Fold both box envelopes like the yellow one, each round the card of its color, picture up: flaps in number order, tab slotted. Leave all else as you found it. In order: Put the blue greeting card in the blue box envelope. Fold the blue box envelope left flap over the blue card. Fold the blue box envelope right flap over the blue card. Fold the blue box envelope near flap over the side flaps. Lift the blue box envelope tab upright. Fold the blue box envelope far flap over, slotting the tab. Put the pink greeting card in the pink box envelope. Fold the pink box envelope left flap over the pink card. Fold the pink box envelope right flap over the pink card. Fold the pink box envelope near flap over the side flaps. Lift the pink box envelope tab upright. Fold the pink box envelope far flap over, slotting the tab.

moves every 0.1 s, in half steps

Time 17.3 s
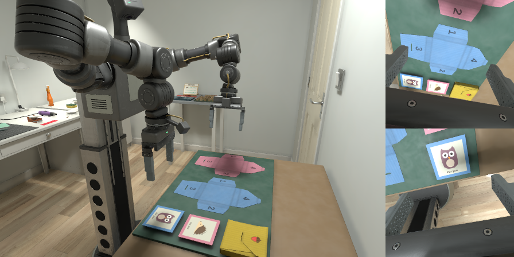C519 R473584400500600500466500406110e437493357 L530579475491597477594500466110e543497550

R500536500e500538500 L500536500e500536500
R500536500e500538500 L500536500e500538500
R500534500e498536501 L500536500e500536500
R500536500e498538501 L501538502e498538501
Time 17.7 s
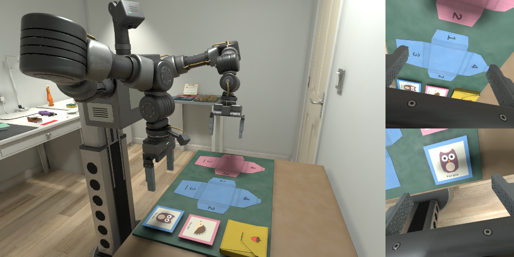C519 R473592400500600500466500406110e437501357 L530588475492597477594500466110e543505550

R498542501e500542500 L500540500e500542500
R500540500e500540500 L500538500e500540500
R500538500e500538500 L500540500e500540500
R500538500e500540500 L498540501e500540500
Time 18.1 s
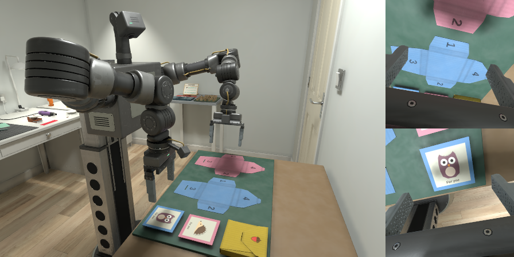C519 R473601400500600500466500406110e437510357 L530597475491597477594500466110e543514550

R500538500e500540500 L498538501e500538500
R500538500e500538500 L500538500e500538500
R500538500e500538500 L500538500e500538500
R500532500e498534501 L500532500e498534501
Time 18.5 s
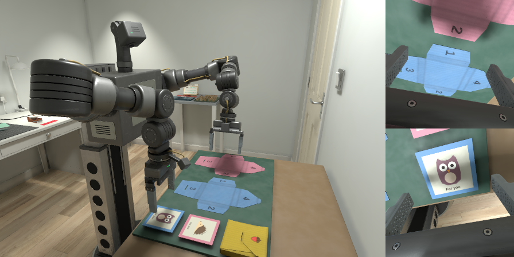C519 R473610400500600500466500406110e437518357 L530605475491597477594500466110e543522550

R500524500e496528501 L500524500e498528501
R498516501e498518501 L500516500e498518501
Re498506501
hold
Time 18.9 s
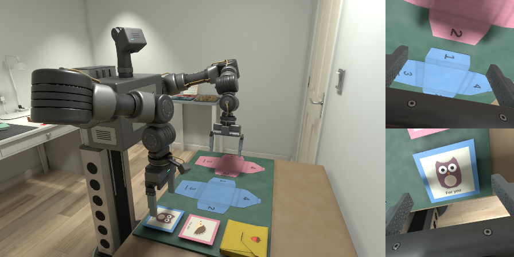C519 R473612400500600500466500406110e436522357 L530607475492597477594500466110e542526551

hold
hold
hold
R501516502
R501532502
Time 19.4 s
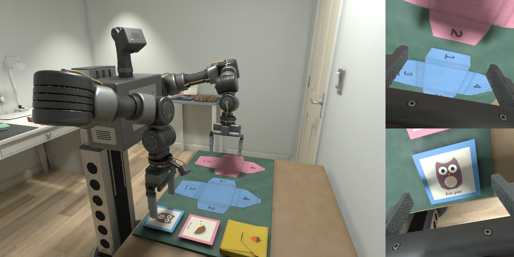C519 R473615400500600500466500406110e436523357 L530607475492597477594500466110e542526550

R500546500500498500500
R498552501
R498544501
R500532500
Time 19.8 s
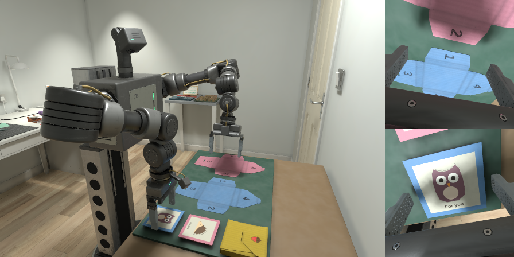C519 R473624400500600500467500406110e440530357 L530608475492597477594500466110e542527550

R501522502
R501514502
R500508500
hold
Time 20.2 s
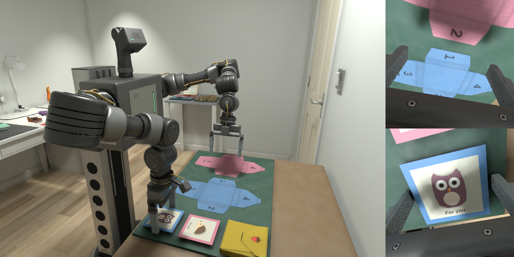C519 R473627401500600500467500406110e441532356 L530608475492597477594500466110e542527550

hold
R498498501500500500486
hold
R500500500
hold
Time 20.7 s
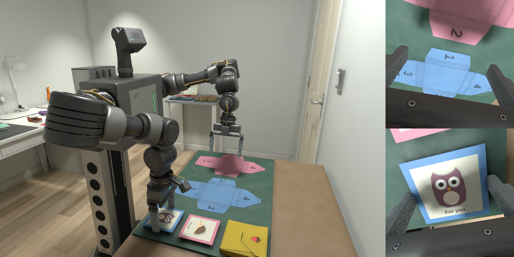C519 R473627401500600500467500406100e441532356 L530608475492597477594500466110e542527550

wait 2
R500500500500500500496
R500492500
R500484500
R498472501
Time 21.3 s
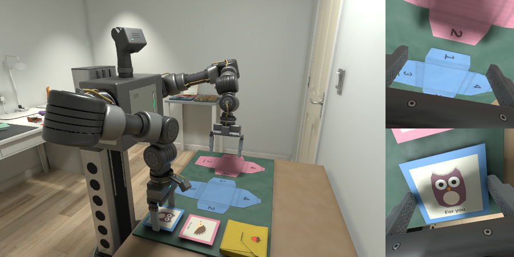C519 R473625400500600500467500406099e440531356 L530608475491597477594500466110e542527550

R498464501
R500464500
R500472500
R500486500
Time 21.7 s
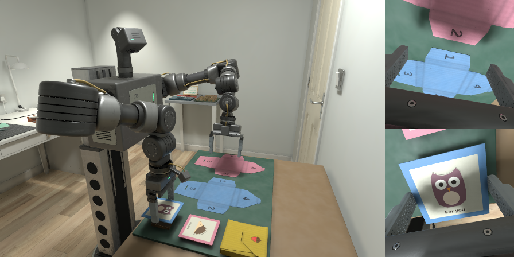C519 R473618401500600500467500406099e438527357 L530608475492597477594500466110e542527550

hold
hold
hold
R521494519e531486516
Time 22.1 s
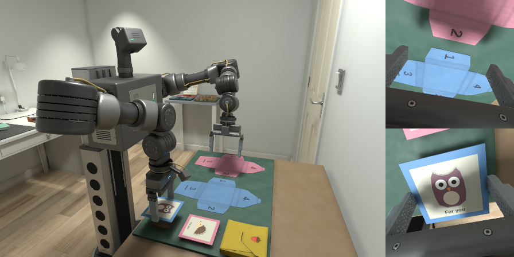C519 R473618401500600500467500406099e438527357 L530608475492597477594500466110e542527550

R546490537e561476533
R568492553
R582496564
R586496569
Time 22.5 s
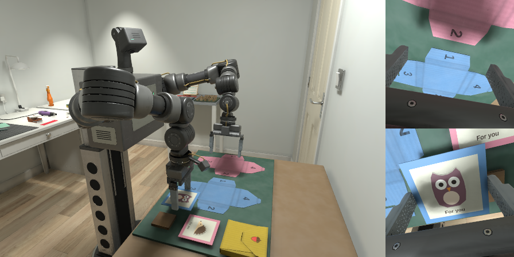C519 R489616413499600500467500406099e455522366 L530608475492597477594500466110e542527550

R585498567 L498500501
R585500567
R585504567e576498572
R583514566
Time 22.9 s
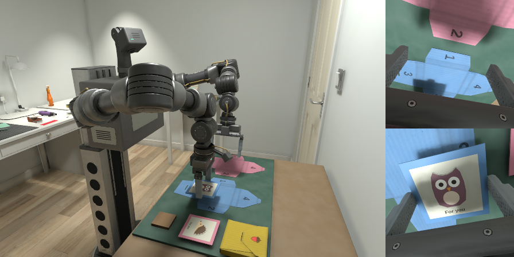C519 R508617428499600500467500406099e473522381 L530608475492597477594500466110e542527551

R578526562
R560532547
R537528529
R517516512
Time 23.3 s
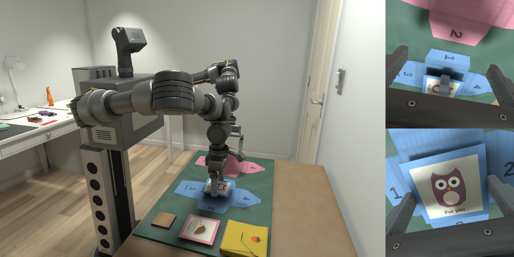C519 R519623437499600500467500406099e484527393 L530608475491597477594500466110e542527551

hold
hold
hold
R500508500499502498500
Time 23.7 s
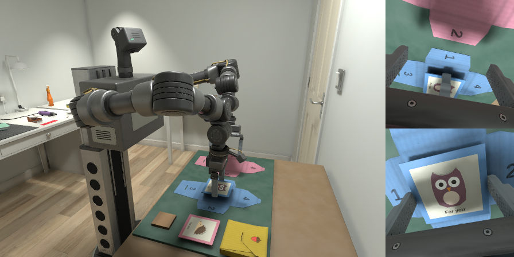C519 R520623437500600500467500406099e485528394 L530608475492597477594500466110e542527551

R499518498
R499522498
R499518498
R500514500
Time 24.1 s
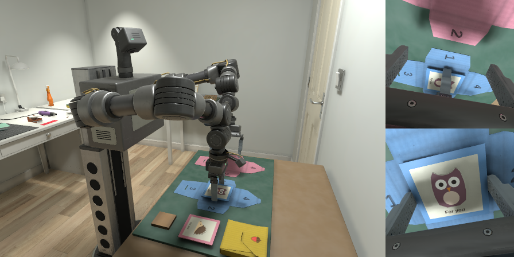C519 R519628437500600500466500406099e486531394 L530608475491597477594500466110e542527551

R500510500500500500511
R500506500
hold
hold
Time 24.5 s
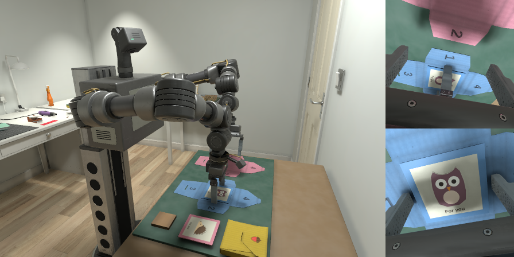C519 R520629437500600500466500406110e486532394 L530608475491597477594500466110e542527551

R498498501
R498488501
R499478498501504502460
R495480497505528503460
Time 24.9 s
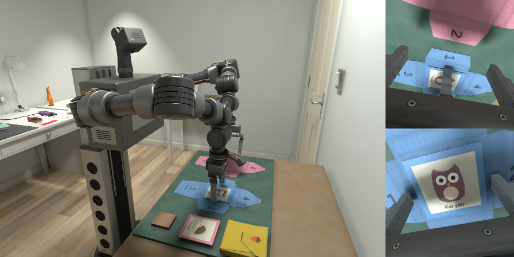C519 R519626437500600501462501407102e485530393 L530608475491597477594500466110e542527551

R493486495512552505460
R489490493516566507460e474510459
R489492491516570507460e471510459 L500502497502500499460
R488494492516572507460 L496512493507500496460
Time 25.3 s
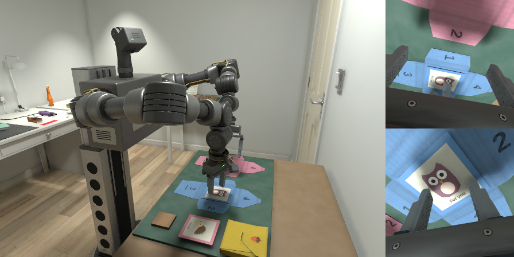C519 R517624435498599513422507437044e480532385 L530608475492597478594500466110e542527550

R489498491516572507460 L494524487516500494460
R491502489518574509463 L491540479522500492460
R492504491518574509500 L489550475528500490460
R494506492516572507500 L489558475524500491460
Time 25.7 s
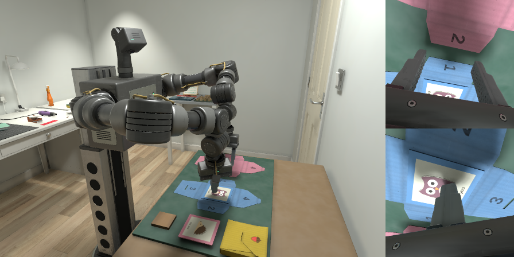C519 R515624433503597526401506489000e472539375 L528617470498600495594500466057e538528533

R494506492516570507500 L491558479516500494460
R496506495514564507500e466522469 L493552488507500496460
R497508497512552505500 L496536493502498499465
R497508500508530504500 L499518498
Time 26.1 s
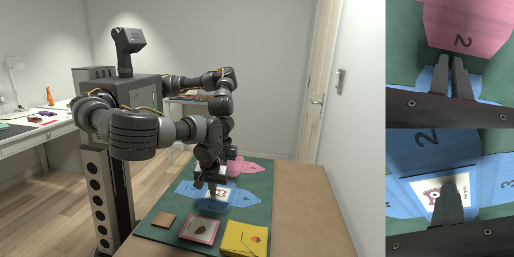C519 R514626432512594532405501532000e465544368 L527627467500600500594500467000e535535523

R499508498 L500506500
R500508500
R500508500
R500506500
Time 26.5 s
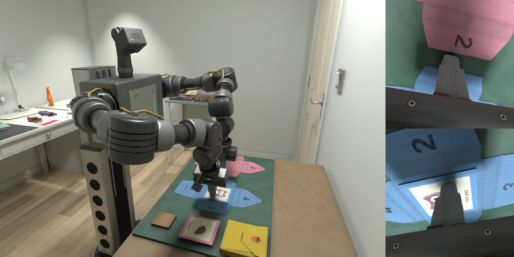C519 R514627432512594532406500533000e464546368 L527628467500600500594500467000e535535523

R500508500
R500512500
R500514500
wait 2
R500514500
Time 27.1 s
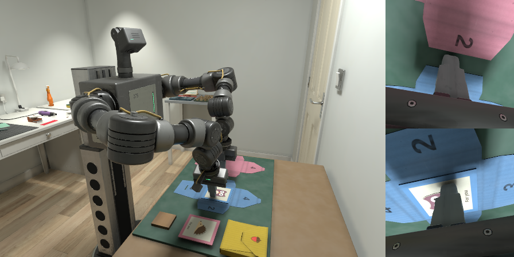C519 R514627432512594532406501533000e464546368 L527628467500600500594500467000e535535523

hold
hold
L504500499
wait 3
L499508496
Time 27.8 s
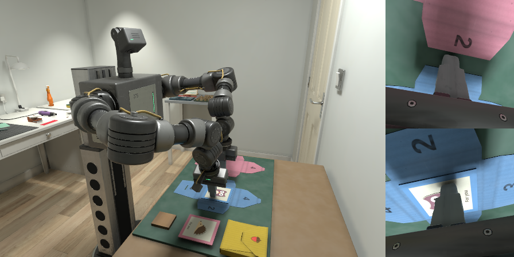C519 R514627432512594532406501533000e464546368 L527628467500600500594500467000e535535523

L498516491
L497512487
L496504485
L497498490
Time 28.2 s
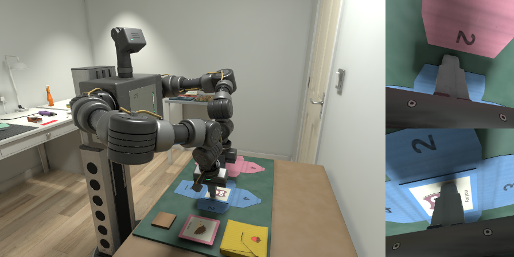C519 R514627432512594532406501533000e464546368 L526629466500600501594500467000e534537521

L499492493
L500494497
L503498503
L503506503
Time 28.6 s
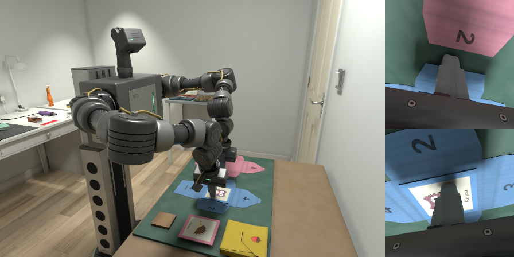C519 R514627432512594533406501533000e464546368 L527628466500600500594500467000e534536521

L501510502
L499508496
L499502490
L499500490
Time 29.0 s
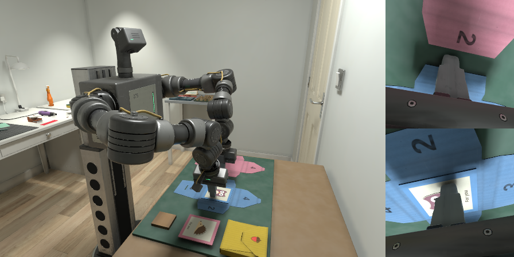C519 R514627432512594532406501533000e464546368 L526629466500600501594500467000e534537521

hold
L499496490
L498494491e497490497
L498492491
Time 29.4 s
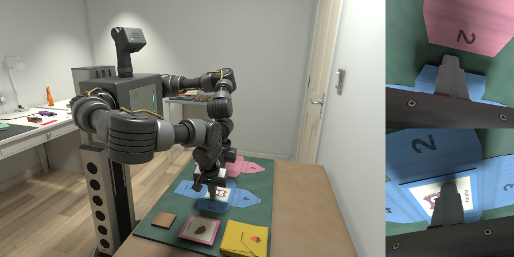C519 R514627432512594532406501533000e464546368 L526628465500600501594500467000e533536520

L498490491
L498490491502502499500
L498490491506502498500
L498490488513500497500e470474460
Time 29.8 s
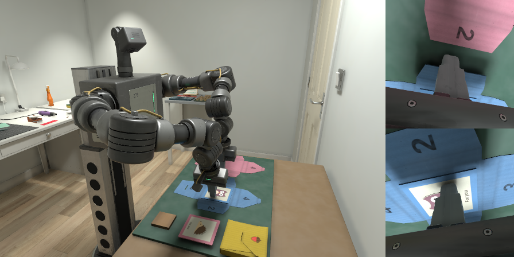C519 R514627432512594532406501533000e464546368 L526626465502600505594500467000e532534518

L496488485515500496500e459470448
L494484477506500498500e471478465
L490484469494500502500e491488492
L489492462484500506500e504500505
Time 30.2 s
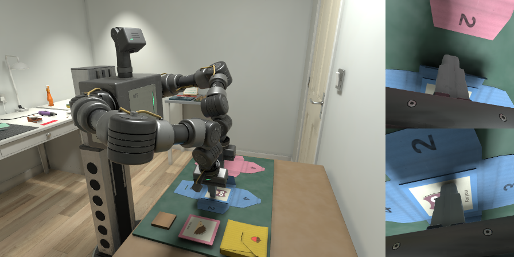C519 R514627432512594532406501533000e464546368 L524623460503600507594500467000e526529511

L488498458481500505500
L489506462484500506500
L492512475
L508516516503500500500
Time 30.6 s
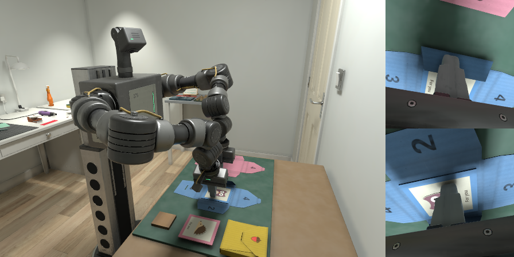C519 R514627432512594532406501533000e464546368 L522624454500600499594500467000e527531512

L521518553510500497500
L521526553504500499500
L511530525496500501500
L497520487
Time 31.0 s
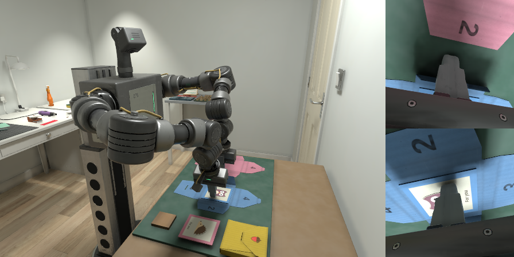C519 R514627432512594532406501533000e464546367 L525629463500600500594500467000e532534518

L488504461498500501500
L486500462498500501500
L495500478494500502500
L498494488485500504500
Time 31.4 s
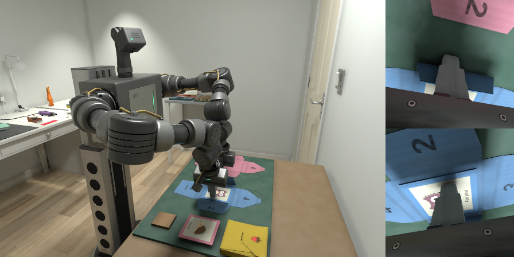C519 R514627432512594532406501533000e464546368 L523629458499600498594500467000e530535514

L498490486480500507500
L497488484482502507500
R498514501 L495486478484502506500
L490490466484500506500
